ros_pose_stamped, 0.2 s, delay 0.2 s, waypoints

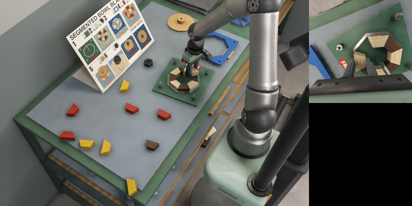R 408 -213 61, 0 0 -100, 26 97 0, 29. Camera -18 739 1162, 34 -50 -80, -84 -55 -1
pose: {position: {x: 0.4077, y: -0.2134, z: 0.0610}, orientation: {x: -0.129, y: -0.992, z: -0.001, w: 0.002}}
gripper: {position: 0.0287}

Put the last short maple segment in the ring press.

pose: {position: {x: 0.4093, y: -0.2107, z: 0.0503}, orientation: {x: -0.128, y: -0.992, z: 0.000, w: -0.004}}
gripper: {position: 0.0177}
